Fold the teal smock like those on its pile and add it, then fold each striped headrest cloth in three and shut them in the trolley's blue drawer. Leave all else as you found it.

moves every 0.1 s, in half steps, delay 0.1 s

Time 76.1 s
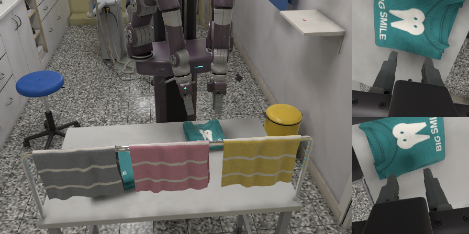C534 R513692541517596476509475404043e485575580 L541693544497597475491525597042e545574586

R502498472513502506500 L505496466512500500500
R499498466512500504500 L505498464512500504500
R501500462512500500503 L501500462511500508503
R504502458512500498500 L503502460513500508500
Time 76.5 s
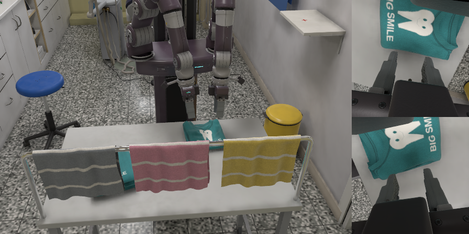C534 R513692534514598486509485402045e485578575 L542693536495599484491516598045e546577581

R502506458514500500500 L503506460513502508500
R500510458514500500500 L506510458513502508500
R500514458512500500500 L506516458513500508500
R500518458512500500500 L508518459511500508500
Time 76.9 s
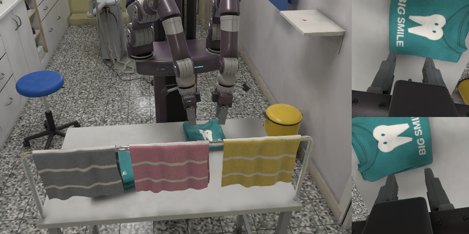C534 R514695524514599497509495400046e485584566 L543695527489599495491504600045e549584573

R500516468510500499500 L504516468509500507503
R500508486 L502508484
hold
hold
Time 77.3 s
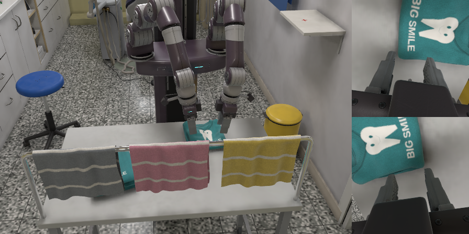C534 R514697520514599502509500400046e485589562 L544698522486599499491500600048e551589569

hold
hold
hold
hold
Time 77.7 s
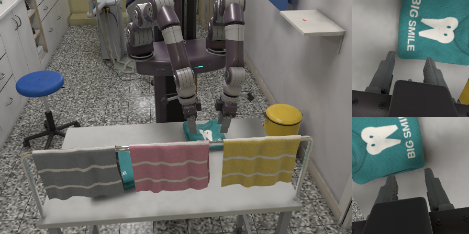C534 R514697520514599501509500400046e485589562 L544697523486599499491500600048e551589569

hold
R500498502 L497496504
R500500500
hold
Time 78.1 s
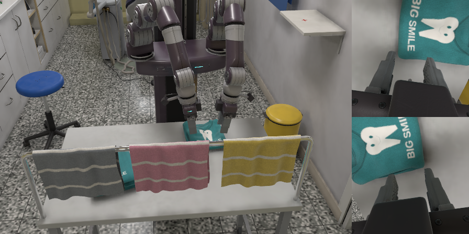C534 R514697520514599501509500400046e485589562 L544697523486599499491500600048e551589569

hold
hold
R505512491 L501512492
R511528479500500500503 L500528482
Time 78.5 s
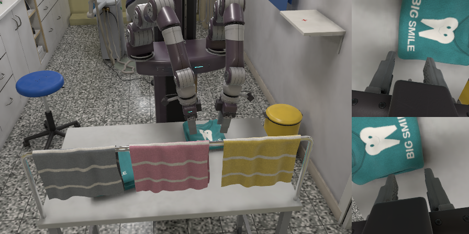C534 R514698519514599501509500400046e485590561 L544698522486599499491500600048e551590569

R513536476 L501536480
R511534479 L502534482
R508530487 L501530490
R505528493 L499528494
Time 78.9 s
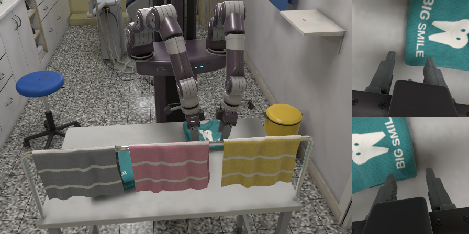C534 R517707514514599502509500400049e487598557 L544707518486599499491500600048e551597564

R503528496 L498528500
R500530500 L500528500
R498528502 L500528502
R498526502 L500526502
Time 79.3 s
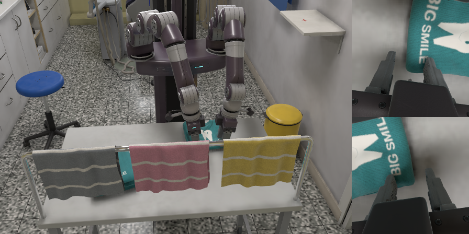C534 R517714514514599502509500400049e488604555 L544713517486599499491500600048e551602562

R500522502 L500522502
R500518502 L500518502
R500514502 L500514502
R500512502 L500510502
